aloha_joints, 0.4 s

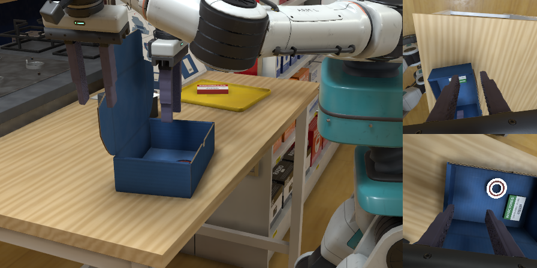R joints 94 10 -93 86 93 -88 77, 453 15 114, 1 0 -100, 1 100 0, 60. L joints 98 52 -80 84 104 -97 -57, 515 275 225, 3 -25 -97, 100 -1 4, 40. Torso joints 334. Base. Camera 136 1190 533, 19 -91 -36, -98 -21 -1
[1.702, 0.914, -1.391, 1.459, 1.816, -1.694, -0.987, 0.31, 1.642, 0.167, -1.616, 1.498, 1.631, -1.535, 1.336, 0.47, 0.334, 0.000, 0.000, 0.000]

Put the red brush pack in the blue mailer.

[1.701, 0.914, -1.392, 1.459, 1.815, -1.693, -0.987, 0.31, 1.651, 0.472, -1.625, 1.731, 1.635, -1.542, 1.264, 0.47, 0.335, 0.000, 0.000, 0.000]
